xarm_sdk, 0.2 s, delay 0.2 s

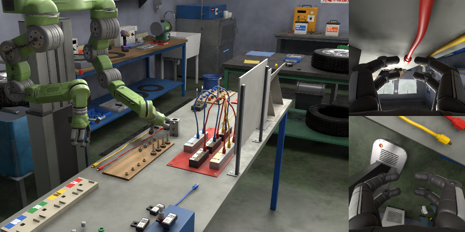R 210 -181 56, -4 -2 -100, 42 -91 0, 27, tips 18 -21 131, 18 22 131, -18 21 131, -18 -21 130. L 356 293 15, -7 78 -62, -100 -9 0, 27, tips 18 21 130, 18 -22 130, -18 -22 130, -18 22 131. Base. Camera 1257 -1299 720, -44 84 -34, 89 46 1
right.set_servo_cartesian([210.4, -180.5, 56.1, 180.0, 2.5, 25.0])
right.set_gripper_position(184)
right.move_thumb(18.2, -21.3, 130.5)
right.move_index(18.4, 22.0, 130.9)
right.move_middle(-18.4, 21.2, 130.8)
right.move_ring(-18.4, -21.2, 130.5)
left.set_servo_cartesian([355.7, 293.0, 14.6, 179.6, 51.9, -85.4])
left.set_gripper_position(183)
left.move_thumb(18.4, 21.4, 130.3)
left.move_index(18.4, -21.8, 130.3)
left.move_middle(-18.4, -21.6, 130.3)
left.move_ring(-18.4, 21.7, 130.5)
base.move(0.0, 0.0, 0.0)

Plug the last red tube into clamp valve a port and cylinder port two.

right.set_servo_cartesian([210.3, -180.4, 56.3, 179.9, 2.5, 25.0])
right.set_gripper_position(187)
right.move_thumb(18.2, -21.4, 130.8)
right.move_index(18.4, 22.4, 130.8)
right.move_middle(-18.4, 20.9, 130.8)
right.move_ring(-18.4, -21.2, 130.8)
left.set_servo_cartesian([354.8, 293.9, 13.2, 180.1, 52.0, -85.0])
left.set_gripper_position(111)
left.move_thumb(18.3, 19.2, 130.1)
left.move_index(18.4, -13.2, 130.3)
left.move_middle(-18.4, -13.1, 130.4)
left.move_ring(-18.4, 13.1, 130.6)
base.move(0.1, 0.1, 0.0)
